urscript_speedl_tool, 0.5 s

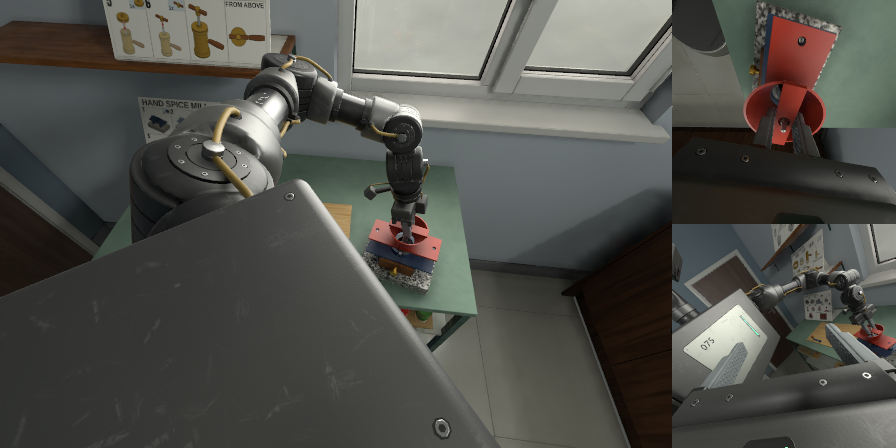R 321 221 -4, -79 7 61, 59 36 72, 110. L 191 637 451, 22 97 -9, 38 0 92, 24. Head 60 54. Camera 823, 0 81 59, 100 0 0

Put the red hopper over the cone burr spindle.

speedl(in_tool([0.000, 0.000, 0.000, 0.00, 0.00, 0.00]), a=5) # right
rq_move(0) # right
speedl(in_tool([0.005, 0.001, 0.015, 0.00, 0.00, 0.00]), a=5) # left
rq_move(229) # left
set_head([0.00, 0.00])
